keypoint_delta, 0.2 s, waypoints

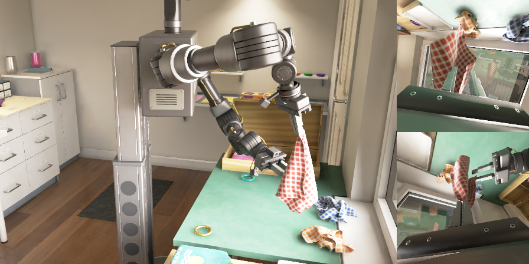R 315 372 1180, 31 94 14, -43 0 90, 2. L 318 559 1254, 58 28 -76, 80 0 61, 28. Base. Camera 742, 0 31 95, 100 -1 0

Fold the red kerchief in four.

R500500500501499496498499504 L501500499 B500500500
